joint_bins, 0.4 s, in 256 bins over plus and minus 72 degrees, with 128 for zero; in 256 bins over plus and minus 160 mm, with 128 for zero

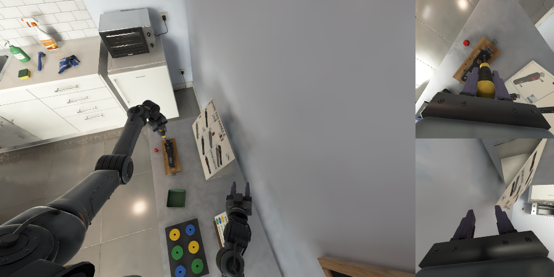R joints -16 6 -42 110 34 -27 -28, 437 -14 299, 87 19 -46, -35 89 -29, 46. L joints 32 22 21 42 -38 -78 -99, 541 513 191, 1 -2 -100, 96 -28 1, 30. Torso joints 746. Base. Camera 218 32 1012, 44 24 -87, 48 -88 0

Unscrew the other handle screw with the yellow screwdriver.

128 128 128 128 128 128 128 124 124 119 134 140 165 122 179 1 128 128 128 128
